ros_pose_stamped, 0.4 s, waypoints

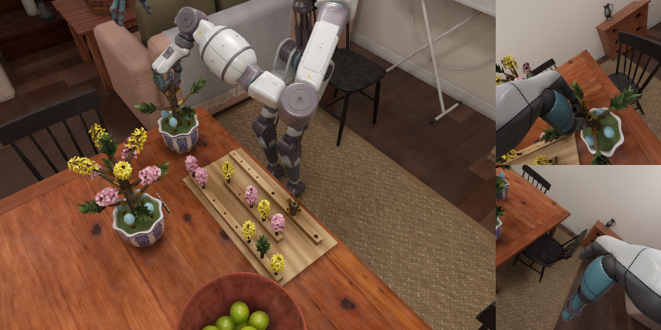R 469 -504 1114, 0 0 -100, 100 0 0, 119, tips 21 -14 152, 30 130 154, 6 130 155. L 597 -46 1059, 0 -2 -100, -100 2 0, 12, tips 21 -34 153, 24 -78 156, 9 -55 84. Base. Camera 1083 948 1866, -42 -50 -76, -75 66 -1
right_pose: {position: {x: 0.4685, y: -0.5040, z: 1.1141}, orientation: {x: -0.707, y: -0.707, z: 0.001, w: 0.001}}
right_gripper: {position: 0.1190}
right_thumb: {thumb_x: 0.0213, thumb_y: -0.0136, thumb_z: 0.1519}
right_index: {index_x: 0.0300, index_y: 0.1296, index_z: 0.1536}
right_middle: {middle_x: 0.0057, middle_y: 0.1303, middle_z: 0.1545}
left_pose: {position: {x: 0.5971, y: -0.0463, z: 1.0593}, orientation: {x: 0.699, y: -0.715, z: 0.005, w: 0.008}}
left_gripper: {position: 0.0118}
left_thumb: {thumb_x: 0.0214, thumb_y: -0.0343, thumb_z: 0.1533}
left_index: {index_x: 0.0236, index_y: -0.0780, index_z: 0.1555}
left_middle: {middle_x: 0.0088, middle_y: -0.0550, middle_z: 0.0841}
base: {forward: 0.0000, left: 0.0000, turn_left: 0.000}

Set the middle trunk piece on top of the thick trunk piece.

right_pose: {position: {x: 0.4684, y: -0.5040, z: 1.1143}, orientation: {x: -0.707, y: -0.707, z: 0.001, w: 0.001}}
left_pose: {position: {x: 0.5971, y: -0.0463, z: 1.0493}, orientation: {x: 0.699, y: -0.715, z: 0.006, w: 0.008}}
left_gripper: {position: 0.0000}
left_thumb: {thumb_x: 0.0221, thumb_y: -0.0385, thumb_z: 0.1524}
left_index: {index_x: 0.0234, index_y: -0.0724, index_z: 0.1541}
left_middle: {middle_x: 0.0088, middle_y: -0.0551, middle_z: 0.0843}
base: {forward: 0.0000, left: -0.0001, turn_left: 0.000}
